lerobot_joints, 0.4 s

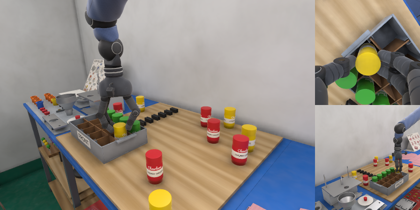R joints 116 23 -116 126 -64 11 46, 573 -31 111, -1 0 -100, -82 57 1, 36, tips 0 -31 176, 15 28 178, -15 28 178. Torso joints 622. Base. Camera 373 -635 388, 49 81 -32, 85 -53 -5
{"j1.pos": 116.1, "j2.pos": 22.7, "j3.pos": -115.6, "j4.pos": 126.5, "j5.pos": -64.1, "j6.pos": 11.0, "j7.pos": 45.8, "grip.pos": 24, "thumb_x.pos": 0.0, "thumb_y.pos": -30.8, "thumb_z.pos": 176.1, "index_x.pos": 15.2, "index_y.pos": 27.7, "index_z.pos": 178.1, "middle_x.pos": -15.2, "middle_y.pos": 28.2, "middle_z.pos": 177.6, "t1.pos": 622.1, "forward.pos": 0.0, "left.pos": 0.0, "turn_left.pos": 0.0}

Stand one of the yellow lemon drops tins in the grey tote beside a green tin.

{"j1.pos": 115.7, "j2.pos": 22.3, "j3.pos": -116.8, "j4.pos": 126.5, "j5.pos": -63.1, "j6.pos": 9.8, "j7.pos": 45.8, "grip.pos": 14, "thumb_x.pos": 0.0, "thumb_y.pos": -18.3, "thumb_z.pos": 172.5, "index_x.pos": 15.2, "index_y.pos": 16.1, "index_z.pos": 175.0, "middle_x.pos": -15.2, "middle_y.pos": 19.2, "middle_z.pos": 175.1, "t1.pos": 623.1, "forward.pos": 0.0, "left.pos": 0.0, "turn_left.pos": 0.0}
